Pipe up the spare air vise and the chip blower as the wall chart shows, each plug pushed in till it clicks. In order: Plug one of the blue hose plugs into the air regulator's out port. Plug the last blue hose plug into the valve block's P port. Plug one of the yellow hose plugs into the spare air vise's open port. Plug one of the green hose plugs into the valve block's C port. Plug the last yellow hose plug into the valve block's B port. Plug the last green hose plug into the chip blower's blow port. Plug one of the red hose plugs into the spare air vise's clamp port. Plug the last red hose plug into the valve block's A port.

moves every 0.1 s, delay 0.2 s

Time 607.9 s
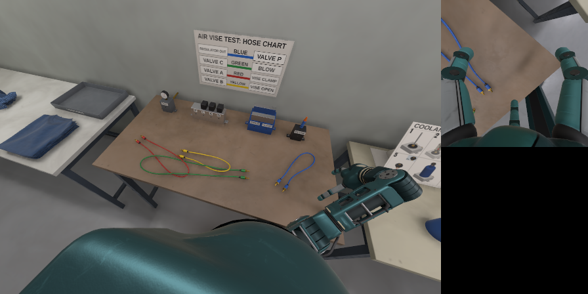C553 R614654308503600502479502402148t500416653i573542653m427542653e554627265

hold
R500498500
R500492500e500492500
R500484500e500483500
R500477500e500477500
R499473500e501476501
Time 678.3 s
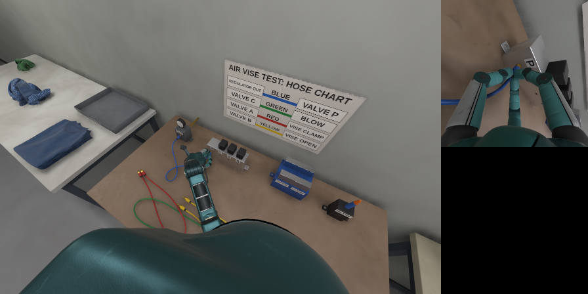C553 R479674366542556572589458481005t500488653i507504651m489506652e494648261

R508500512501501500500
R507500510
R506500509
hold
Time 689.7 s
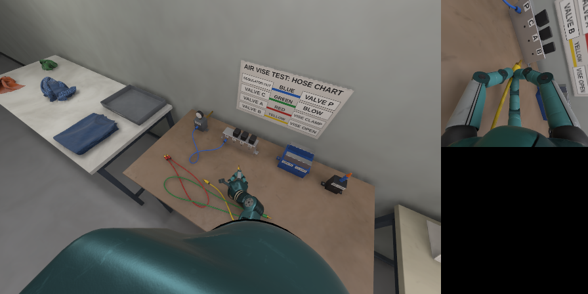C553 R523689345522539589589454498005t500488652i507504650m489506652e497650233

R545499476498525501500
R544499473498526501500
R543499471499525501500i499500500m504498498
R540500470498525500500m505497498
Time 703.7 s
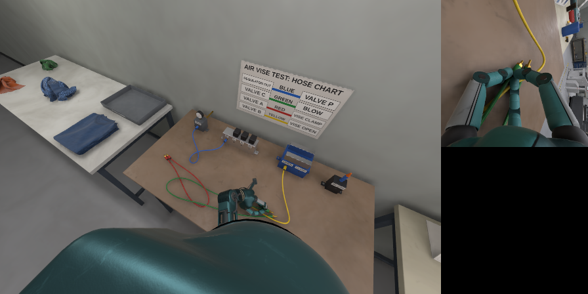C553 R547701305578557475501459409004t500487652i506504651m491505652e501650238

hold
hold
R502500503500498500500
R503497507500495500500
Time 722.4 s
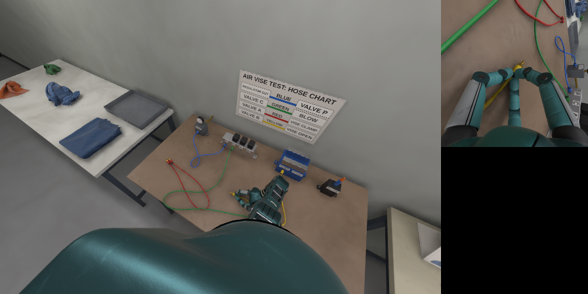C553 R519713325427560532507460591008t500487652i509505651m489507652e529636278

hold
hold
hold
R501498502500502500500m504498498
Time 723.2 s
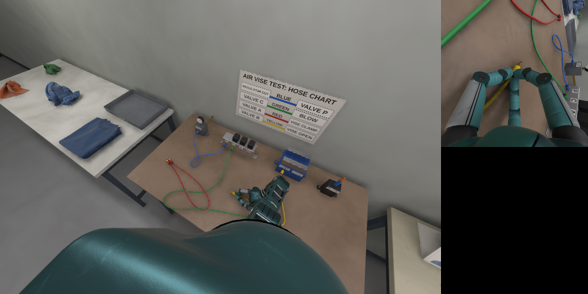C553 R520710327427557537513459590004t500488652i506503651m489506652e529637277

R504485516505519507500
R503491515505521506500
R502494515504522505500
R500496513504523504500
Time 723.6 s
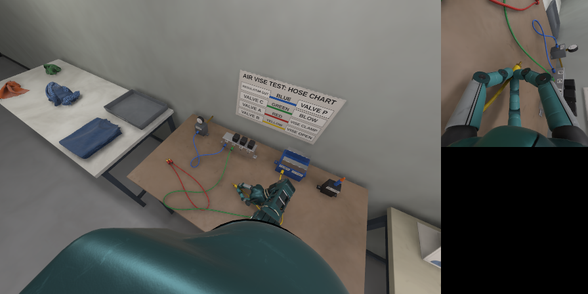C553 R522704334434548558539456581004t500488652i506503650m489506652e527641270

R499497513504523503500
R498498512504523502500
R498498513503523501500m505497498
R498499513502523501500t500504498i498499499
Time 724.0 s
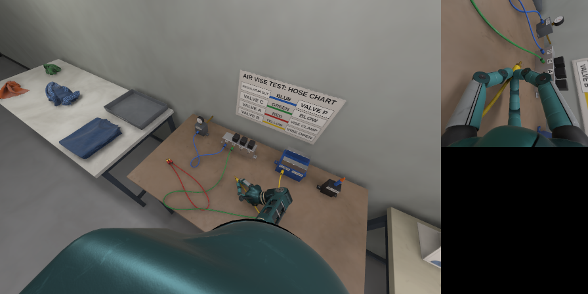C553 R522702341455542579565455561004t500488652i506503650m489506652e518646260

R498499514502523501500
R498499516502523500500
R499500517501523500500
R500500518499523500500
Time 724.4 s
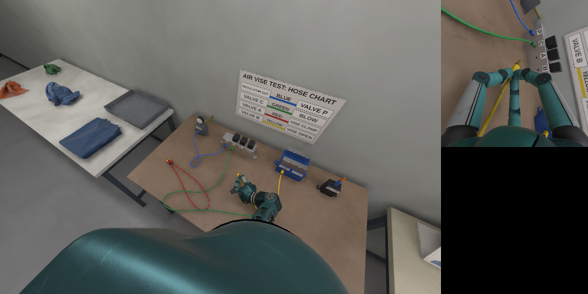C553 R522702347484540590581454535004t500488652i505503650m489506652e509649251

R501500520498523500500
R502500524497523500500
R503501527496523500500
R505502531495522501500
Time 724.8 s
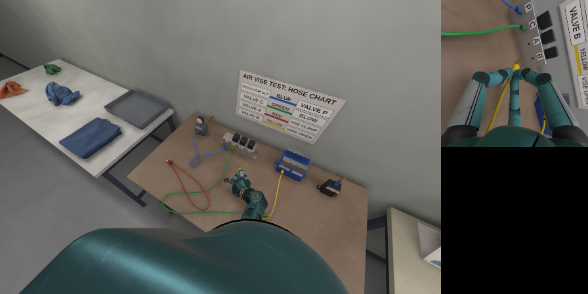C553 R524702356514543589589455508004t500488652i505503650m489506652e505650249

R507503533493520502500
R508502532493517503500
R507502528494514503500
R505501520495509503500
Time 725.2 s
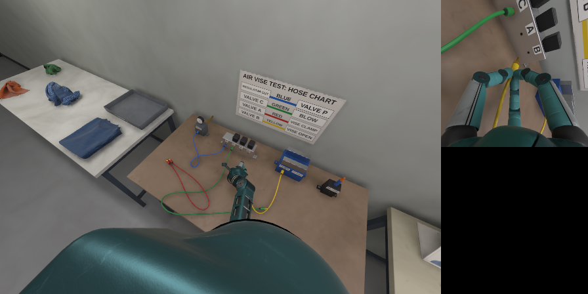C553 R527703369537551578589457485004t500488652i505503650m489506652e506648260

R503500512497505502500
R501500504498503501500t500503499i499500500
R500500501m504498498
hold
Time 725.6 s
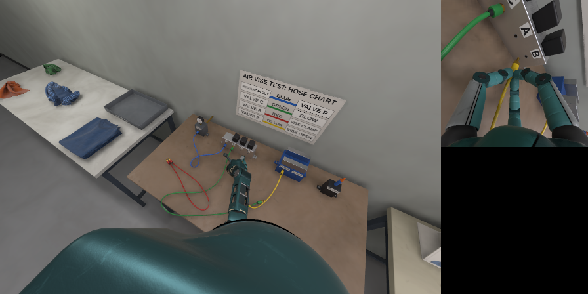C553 R529704374543556571588458479004t500488652i505503650m489506652e507646267

hold
hold
hold
hold
R502498503500507500500
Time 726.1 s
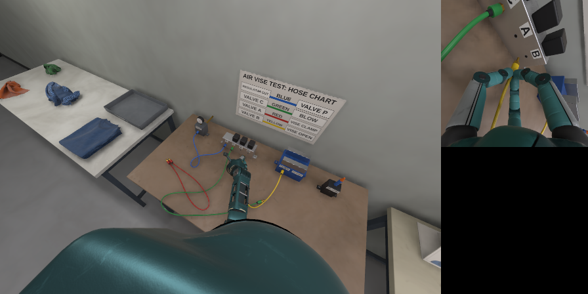C553 R529704375543556571588458479004t500488652i505503651m489506652e507646268

R504497506500514500500
R503496508500514500500
R503498507500510500500
R503499506
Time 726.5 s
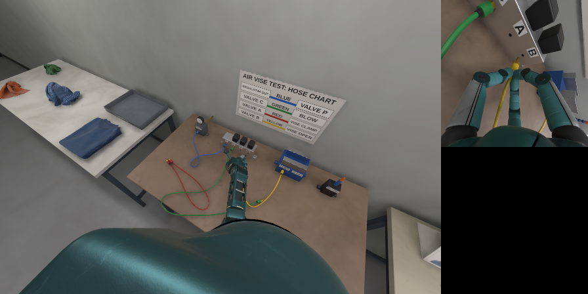C553 R530703376553556564584458466004t500488652i505503651m489506652e505645271

R503499506500502500500m505497498
R504500505
R504501504
R503501505500497500500
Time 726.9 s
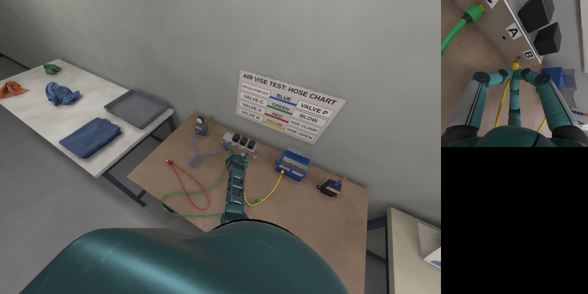C553 R532703379556556561583458462004t500488652i505503651m489506653e506643274

R502500506500493500500
R504500508500492500500
R507501510501492500500
R507501510501494500500t500503499
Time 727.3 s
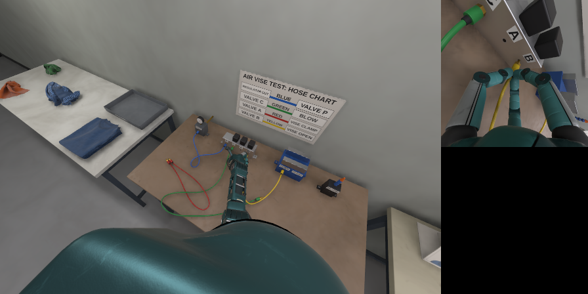C553 R533703381551556565585458469003t500489652i505503651m490506653e508642277

R507501510501496500500
R508499512t500504499i498499499m505497497
R509499513m506497497
R509499514
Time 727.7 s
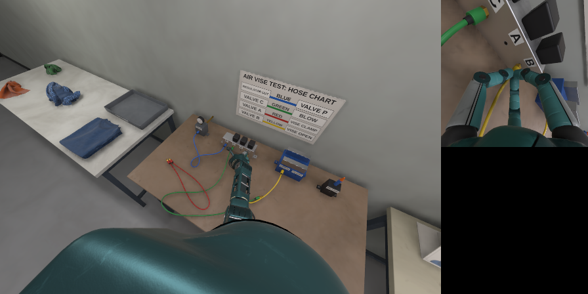C553 R534704384547556568587459474003t500489652i505503651m489506652e510641280

hold
hold
R510499514
R510498516
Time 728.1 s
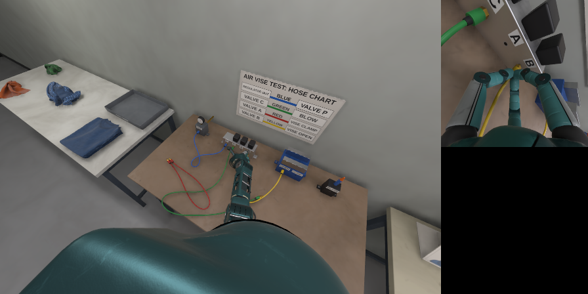C553 R535704384547557568587459474003t500490652i505503650m489506652e511641281

hold
hold
hold
R510499515
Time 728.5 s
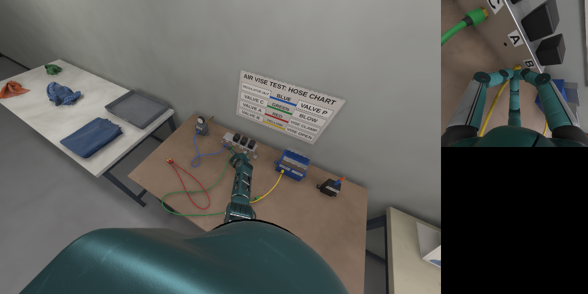C553 R535704385546557568588459474003t500490652i505503650m489507652e511640282

R510500515
hold
hold
hold
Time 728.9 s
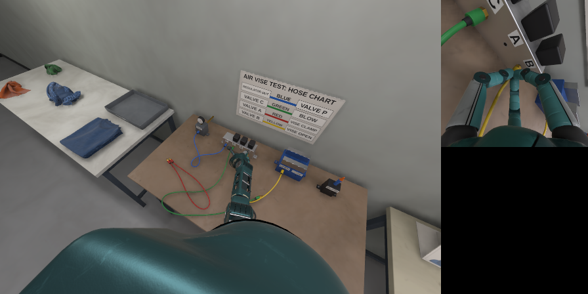C553 R535704385547557568588459474003t500490652i505503650m489507652e511640283

R511500515
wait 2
R511498515
R511497515
R510497514
R508497512
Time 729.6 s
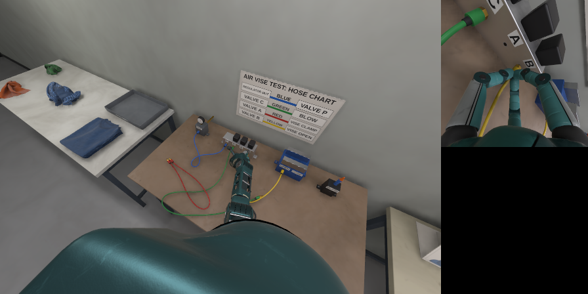C553 R536703385547557568587459474003t500489652i505503650m489507652e511640282

hold
hold
hold
hold
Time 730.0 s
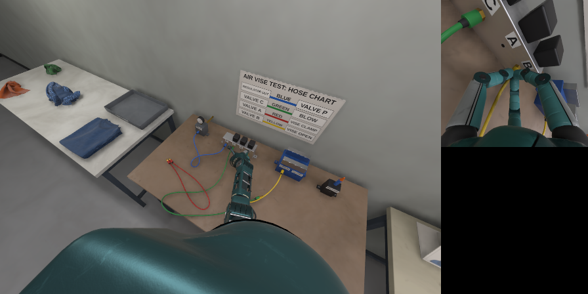C553 R535703385547557568588459474003t500489652i505503650m488507652e511640282

R504498504
R500498498t500503499m505497498
R499499498t500501499i499500500m502499499
R499498497t500500499i501500500m499501500
R497492493t500499500i501501500m498501500
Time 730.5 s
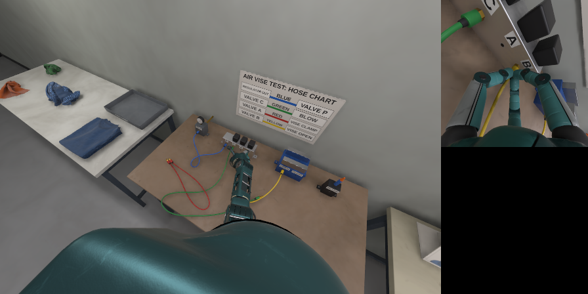C553 R534703383547556568587459474003t500489652i505503650m489506652e509642277

R495487486499501499500t500498500i503502500m497502500
R492481473499505498500t500493500i510506501m493504500
R492479458498509498500t500493500i510506501m495503500
R492482446498512497500
